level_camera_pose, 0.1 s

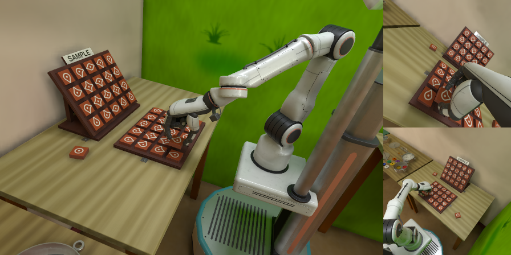R 23 531 728, -6 100 6, -94 -8 33, 26, tips 21 34 176, 22 98 178, 9 64 90, -14 60 80, -31 59 73. Base. Camera 602, 8 55 83, 99 -14 0
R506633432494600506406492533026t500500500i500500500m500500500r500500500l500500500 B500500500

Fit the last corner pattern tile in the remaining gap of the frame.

R509637435495600508405492532011t501511497i502488498l501500500
